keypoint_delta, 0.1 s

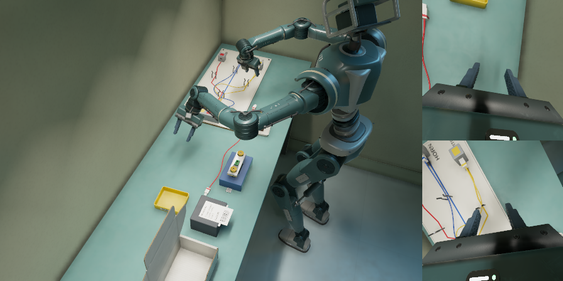R 217 1168 1613, 29 91 30, 78 -4 -62, 55. L -122 1162 1145, -36 89 -27, -85 -20 48, 56. Base. Camera 2106, 0 72 69, 100 0 0

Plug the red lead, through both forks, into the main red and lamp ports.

R500500500 L500500500 B488498520
